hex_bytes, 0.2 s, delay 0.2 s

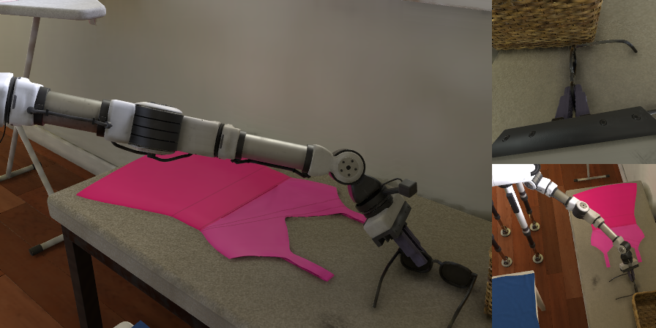R 331 603 802, 64 69 -34, -47 1 -88, 7. Camera 1140, 0 45 89, 100 0 0

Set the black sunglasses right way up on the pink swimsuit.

800800800800800800F80
